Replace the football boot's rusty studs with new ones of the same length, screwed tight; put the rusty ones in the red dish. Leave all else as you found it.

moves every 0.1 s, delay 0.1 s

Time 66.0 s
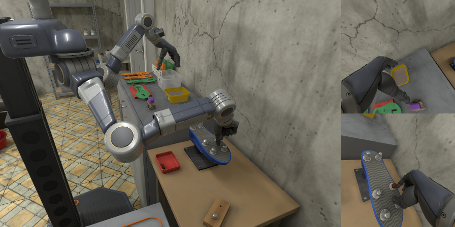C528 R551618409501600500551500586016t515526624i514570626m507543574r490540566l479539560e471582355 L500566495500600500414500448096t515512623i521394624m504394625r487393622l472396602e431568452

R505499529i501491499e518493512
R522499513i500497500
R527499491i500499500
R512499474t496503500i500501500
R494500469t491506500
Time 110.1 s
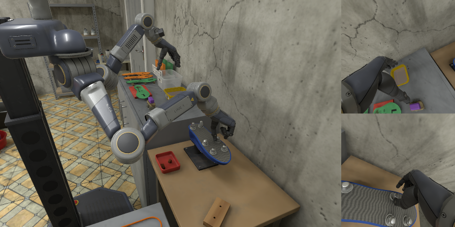C528 R554618417500600500599500514019t509522625i515567625m507544575r490540566l479540559e472590363 L500566495500600500414500448096t515512623i521394624m504394625r487393622l472396602e431568452

R481499483e482505488
R496499471t501501500
R508500484
R511500503500497500500t499500500i499493499
R507499511500480500500i500496499
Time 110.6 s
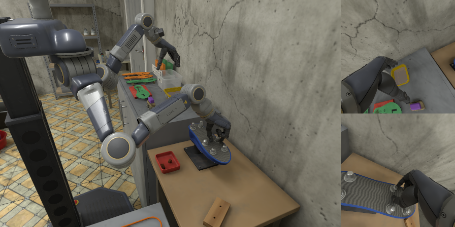C528 R550619412500600500599500515015t516526625i515568626m507544575r490540566l479540559e466593360 L500566495500600500415500448096t515512623i521394624m504394625r487393622l472396602e431568452

R501499506499463500500i500499500
R499499501500456500500
R499498500501454500500t500504500i500497500
R500498499501454500500t500505500i500495500
R499498500500457499500t500505500i500495500e521482506
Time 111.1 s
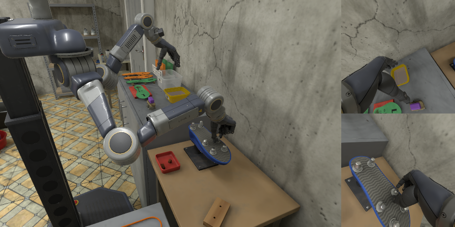C528 R551619414499600499565501576012t515528625i515565625m507544575r490540566l479540559e470587357 L500566495500600500414500448096t515512623i521394624m504394625r487393622l472396602e431568452

R499498501501473499500t500505500i500495500
Rt500505500i501495500
Rt500500499i501495500
R498499500500503500500t501506498i501495498
R498500500499520500500t501517494i502485494m500500497r500500498l500500498
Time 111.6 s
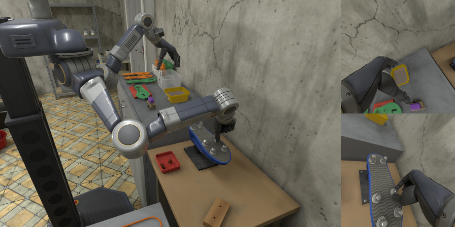C528 R552618414500600500538500592006t515531625i516561626m507544575r490540566l479540559e475583359 L500566495500600500415500448096t515512623i521394624m504394625r487393622l472396602e431568452

R498500500499538500500t503526490i504476489r500500497
R498499500500546500500t503522493i504480492m500500497l500500497e483512493
R498499500500548499500t504523491i503478490m500500497r500500497
R498499501500548499500t506525490i502475488m500500497r500500497l501500498
R498499502500548500500t508525489i498474487m500500497r500500497l501501498
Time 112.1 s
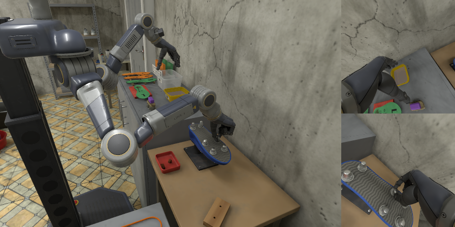C528 R552619413500600499591500543000t510537623i526557625m507544570r490540563l479540556e468588357 L500566495500600500414500448096t515512623i521394624m504394625r487393622l472396602e431568452

R498498503500548500500t513523490i495476487m500500497r500500497l500501498e515505520
R499498500499549500500t515525490i501475488m500500497r500500497l500500498
R499499499499548500500t516526489i503476489m500500497l500500498
R498498499500545500500t513521492i503482492e524497531
R497498499499529500500t504507498i501494498m500500501r500500501l500501500
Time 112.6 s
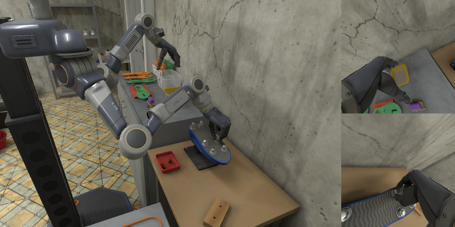C528 R552619414500600500590500456002t508535623i517558625m507544566r490540559l479540553e475592368 L500566495500600500415500448096t515512623i521394624m504394625r487393622l472396602e431568452

Rt501499500i500501500l500500501
R498498499500502500500t501497501i498502500
Rt502496501i498503500
Rt502496500i499503499
Rt504494500i498507500m500500502r500500502l500500502
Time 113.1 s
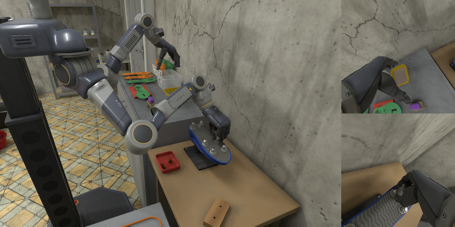C528 R551618413500600500581500441006t507532624i517562625m507544567r490540560l479540554e479591373 L500566495500600500414500448096t515512623i521394624m504394625r487393622l472396602e431568452

Rt506495500r500501503l500500503
Rt506497501i499503501m500500502r500500504l500500503
Rm500500502r499501503
Rm500500502r500500502l500500502
Rt501500500m500500502r500500502
Rm500500502
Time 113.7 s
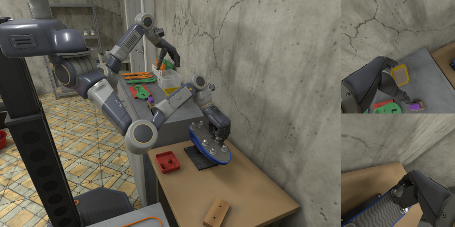C528 R551618414500600500581500441014t514526624i515567626m507544570r490540564l478540558e479591373 L500566495500600500414500448096t515512623i521394624m504394625r487393622l472396602e431568452

Rm500500502l500499501
Rm499500502
Rm499500502
Rl501500501
R498497501500499500500m500500501
R498485501500492500500
R498472500500484500500t500496500i499504499
R493462500500476500500t500488500i499512499e499486481
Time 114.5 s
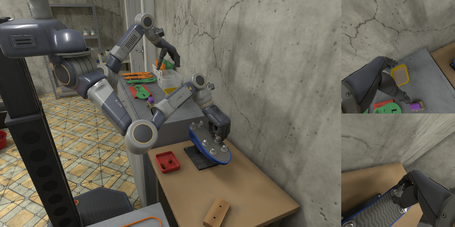C528 R551616414500600500584500446014t515526624i516567626m506543574r490540566l479539560e479590372 L500566495500600500414500448096t515512623i521394624m504394625r487393622l472396602e431568452

R486458502500469500500t501480500i500520500e496485476
R474462504500466500500t501482500i500518500e489491476
R464469506500466500500e484497477
R458475507500466500500t500495500e482500479
R457479506500468500500e482501482
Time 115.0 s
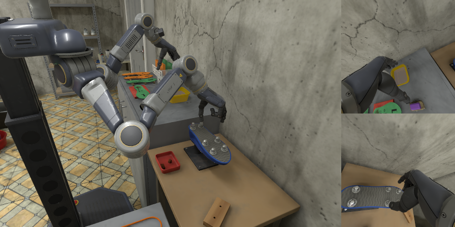C528 R541597415500600499600500499045t515506624i515588625m506544574r490540566l479540560e475585361 L500566495500600500414500448096t515512623i521394624m504394625r487393622l472396602e431568452

R462483505500476501500i500501500
R469486505500485501500
R482492503500493501500
hold
hold
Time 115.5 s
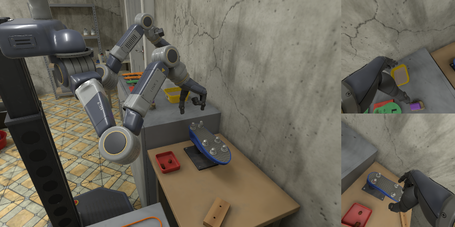C528 R524588418501600499593500536047t515504624i515589625m506544574r490540566l479540560e469584355 L500566495500600500414500448096t515512623i521394624m504394625r487393622l472396602e431568452

hold
hold
R498499501
hold
hold
hold
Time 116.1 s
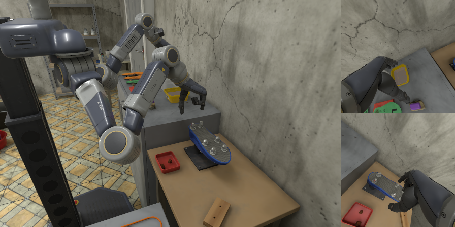C528 R524588418500600499593500536047t515504624i515589625m506544574r490540566l479540560e469584355 L500566495500600500414500448096t515512623i521394624m504394625r487393622l472396602e431568452

hold
hold
hold
hold
hold
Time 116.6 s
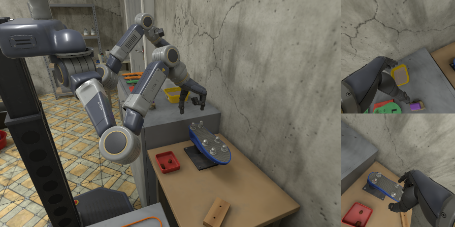C528 R524588418500600499593500536047t515504624i515589625m506544574r490540566l479540560e469584355 L500566495500600500414500448096t515512623i521394624m504394625r487393622l472396602e431568452

hold
hold
hold
hold
hold
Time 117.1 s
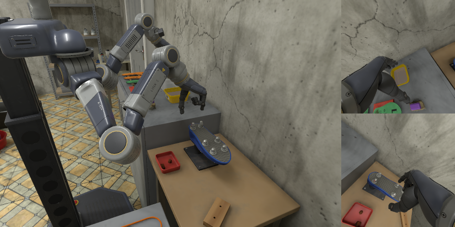C528 R524588418500600499593500536047t515504624i515589625m506544574r490540566l479540560e469584355 L500566495500600500414500448096t515512623i521394624m504394625r487393622l472396602e431568452

done
